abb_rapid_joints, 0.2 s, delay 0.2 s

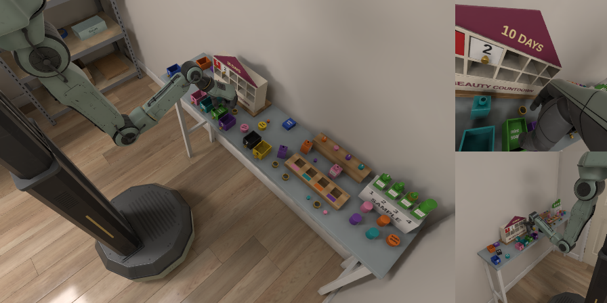R joints 4 6 110 -16 -82 29, 603 -73 71, 3 3 -100, 82 -57 0, 35, tips 19 18 149, 19 93 150, 8 52 89, -13 48 79. Torso joints 689. Base. Camera 72 -767 1008, 34 44 -83, 77 -63 -2
MoveAbsJ [3.8,6.2,109.8,-16.4,-82.2,29.0], vmax, fine, tool0;
g_MoveTo 35.1;
Set_thumb [19.0,18.3,148.7];
Set_index [19.2,92.9,150.3];
Set_middle [8.4,52.1,89.2];
Set_ring [-13.4,48.4,79.3];
Set_torso [689.3];
Set_base [0.0,0.0,0.0];

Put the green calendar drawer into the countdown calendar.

MoveAbsJ [2.0,7.6,108.3,-23.1,-85.3,47.1], vmax, fine, tool0;
g_MoveTo 35.2;
Set_thumb [19.0,18.0,148.7];
Set_index [19.2,92.7,150.3];
Set_middle [8.4,52.1,89.3];
Set_ring [-13.4,48.4,79.4];
